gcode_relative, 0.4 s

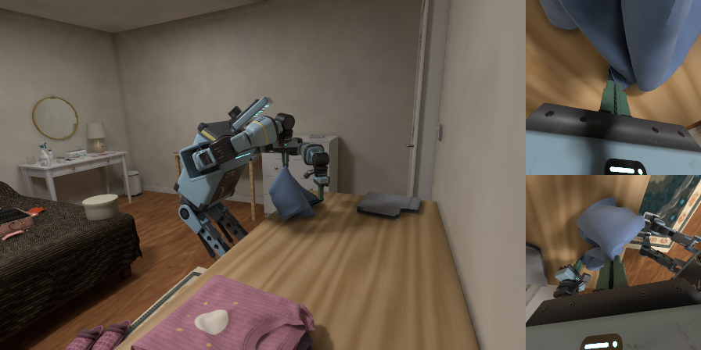R 510 -181 1052, -7 16 -98, -91 -42 -1, 4. L 627 24 837, 0 1 -100, -56 83 0, 2. Base. Camera 1006 -1441 1333, -43 87 -24, 90 43 -4

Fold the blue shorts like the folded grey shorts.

T1 G91 G1 X-6.1 Y-43.8 Z-43.4 A0.0 B0.0 C0.0 S0.0
T2 G91 G1 X12.9 Y15.7 Z4.1 A-0.1 B0.0 C6.8 S0.6
